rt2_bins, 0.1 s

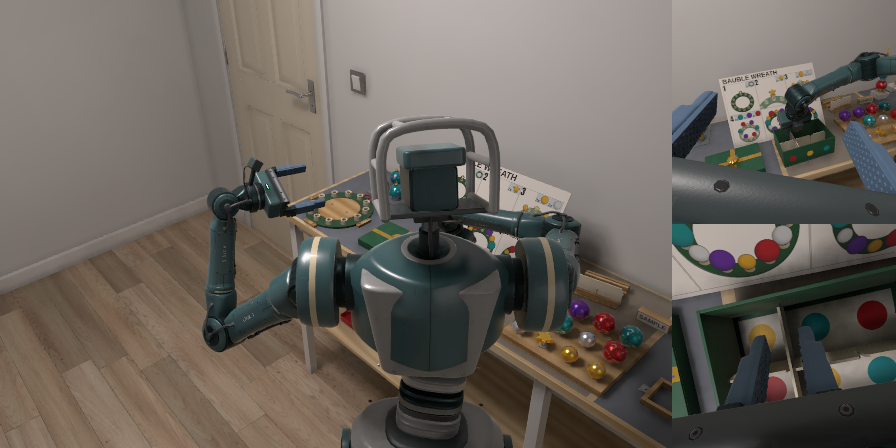R 548 -120 904, 31 -29 -91, -67 -74 0, 26. L 324 264 1254, 51 -86 -7, -83 -46 -32, 110. Base. Camera -902 45 1915, 84 11 -53, 10 -99 -6

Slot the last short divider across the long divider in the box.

0 126 120 142 128 128 119 195 128 128 128 128 128 128 0 128 128 128
